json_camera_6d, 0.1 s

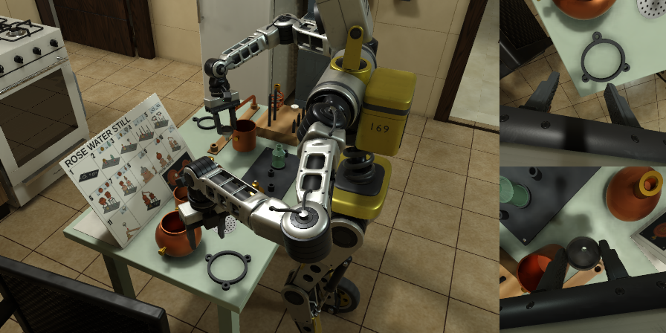R -79 -131 1468, 14 89 44, -83 35 -43, 46. L -106 178 1060, 0 78 62, 88 -30 38, 66. Base. Camera 945, 0 -78 -62
{"right": {"position": [-0.079, -0.131, 1.468], "rotation": [0.537, 0.300, -0.788, -0.831, 0.346, -0.435], "gripper": 0.046}, "left": {"position": [-0.106, 0.178, 1.060], "rotation": [-0.481, -0.545, 0.686, 0.877, -0.299, 0.377], "gripper": 0.066}, "base": [0.000, 0.000, 0.000]}

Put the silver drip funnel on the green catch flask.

{"right": {"position": [-0.035, -0.120, 1.441], "rotation": [0.536, 0.296, -0.791, -0.832, 0.346, -0.434], "gripper": 0.036}, "left": {"position": [-0.106, 0.178, 1.060], "rotation": [-0.481, -0.546, 0.686, 0.877, -0.298, 0.377], "gripper": 0.066}, "base": [0.000, 0.000, 0.000]}
